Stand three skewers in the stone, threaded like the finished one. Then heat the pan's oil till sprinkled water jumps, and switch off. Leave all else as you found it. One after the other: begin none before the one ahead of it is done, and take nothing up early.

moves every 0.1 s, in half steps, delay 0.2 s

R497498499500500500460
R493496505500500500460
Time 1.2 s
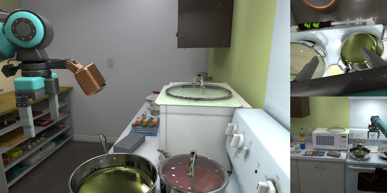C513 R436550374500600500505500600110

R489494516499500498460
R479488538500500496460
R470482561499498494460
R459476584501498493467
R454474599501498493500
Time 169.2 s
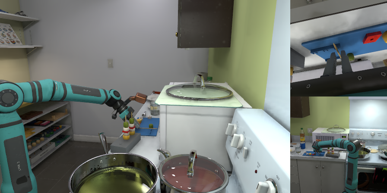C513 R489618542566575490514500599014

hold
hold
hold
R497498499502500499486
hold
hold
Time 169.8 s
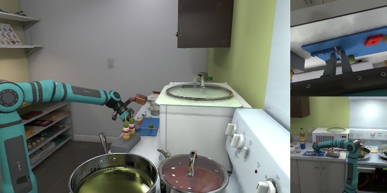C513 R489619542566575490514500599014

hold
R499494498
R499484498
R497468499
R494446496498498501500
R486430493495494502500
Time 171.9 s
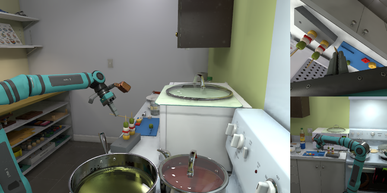C513 R457593527549585480451546575003

R451474469472470515500
R461476467472470517500
R467478464472472517500
R477478462472472517500
R485480461472470515500
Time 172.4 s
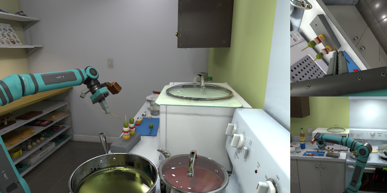C513 R448587520544585473430552550003

R496482460470470516500
R504486459470470516500
R513488459472472517500
R520488456472472517500
R525490454472470515500
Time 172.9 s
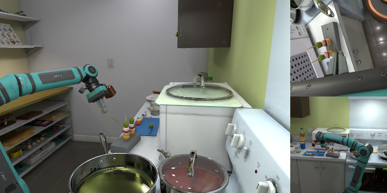C513 R447584511541583463416550520003

R528492455472470515500
R528492455472470515500
R530490454472470515500
R530490454472470515500
R530490454472470515500
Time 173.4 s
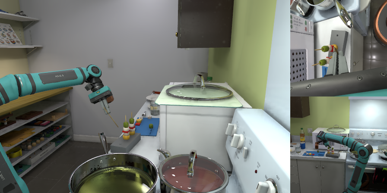C513 R454582501541580455409540489003

R530492454472470515500
R533492455470470516500
R533492455470470516500
R531490456472470515500
R530490454472470515500
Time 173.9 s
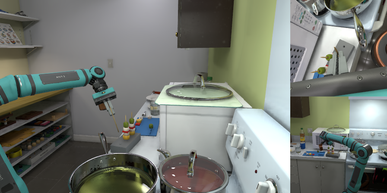C513 R461581490543574448411523460003

R531492456473472514500
R529500461475474513500
R523510468479478512500
R513520479485486506500
R504526489
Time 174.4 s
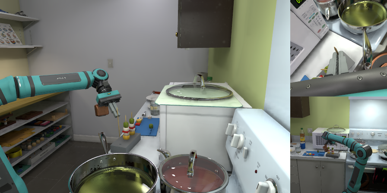C513 R468581481547568443421503439003

R499520498498498501500
hold
R497502499
hold
hold
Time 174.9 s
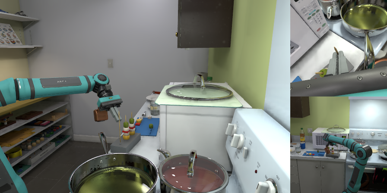C513 R469585480547567442423500436003

hold
hold
R498498501
R497498503
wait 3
R499502498
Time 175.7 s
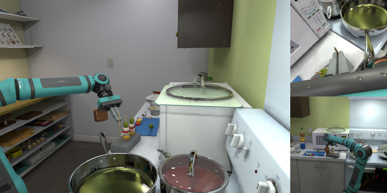C513 R469585480547567442423500436003

R498508496499500498500
R499512498
R497514499
R498514501
R497516499
R497518499
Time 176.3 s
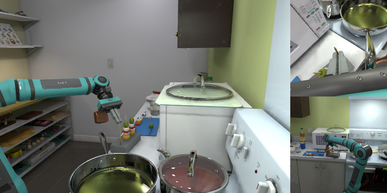C513 R469587480548566442423500436003

R497520499
R498522501
R498522501
R497520499
R497514499
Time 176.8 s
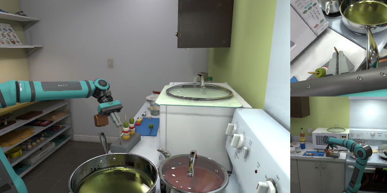C513 R469592480548566442423500436003

hold
hold
hold
R498498501500500500539
hold
